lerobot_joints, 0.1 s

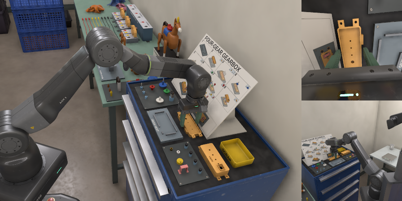R joints -40 58 48 0 74 94, 621 380 23, 1 0 -100, -82 -58 0, 60. Torso joints 499. Base. Camera 658 -454 771, -20 76 -62, 95 29 6
{"j1.pos": -39.6, "j2.pos": 57.8, "j3.pos": 47.5, "j4.pos": -0.2, "j5.pos": 74.3, "j6.pos": 94.4, "grip.pos": 55, "t1.pos": 498.7, "forward.pos": 0.0, "left.pos": 0.0, "turn_left.pos": 0.0}

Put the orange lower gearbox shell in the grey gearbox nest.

{"j1.pos": -39.7, "j2.pos": 57.8, "j3.pos": 47.5, "j4.pos": -0.2, "j5.pos": 74.4, "j6.pos": 94.5, "grip.pos": 39, "t1.pos": 498.6, "forward.pos": -0.1, "left.pos": 0.0, "turn_left.pos": 0.0}
